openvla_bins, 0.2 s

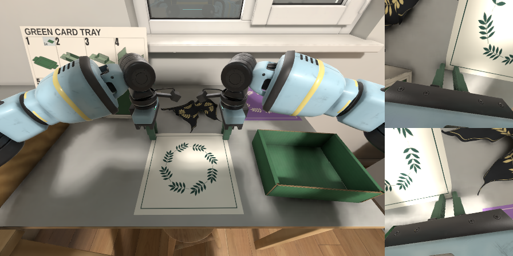R 110 18 487, 0 71 70, -1 -70 71, 18. L -130 18 487, 0 71 70, 0 70 -71, 20. Base. Head 0 46. Camera 1154, 0 -70 -72

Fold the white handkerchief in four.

127 128 128 128 127 129 38 128 129 128 128 128 128 38 128 128 128 128 128
